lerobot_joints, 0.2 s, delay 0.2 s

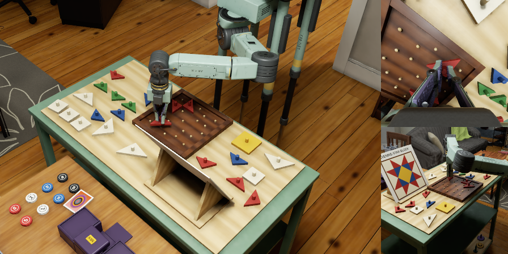R joints -61 104 84 110 75 91 94, 682 34 897, 0 0 -100, 58 -81 0, 10. Torso joints 619. Base. Camera 1541 945 2038, -54 -48 -69, -68 73 3
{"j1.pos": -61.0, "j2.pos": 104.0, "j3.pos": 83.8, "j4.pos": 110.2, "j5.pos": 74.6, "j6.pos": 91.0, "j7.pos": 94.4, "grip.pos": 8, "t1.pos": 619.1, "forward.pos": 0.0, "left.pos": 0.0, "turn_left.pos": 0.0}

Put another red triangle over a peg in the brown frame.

{"j1.pos": -61.1, "j2.pos": 103.4, "j3.pos": 84.4, "j4.pos": 110.7, "j5.pos": 75.4, "j6.pos": 90.6, "j7.pos": 95.4, "grip.pos": 5, "t1.pos": 619.2, "forward.pos": -0.1, "left.pos": 0.0, "turn_left.pos": 0.0}
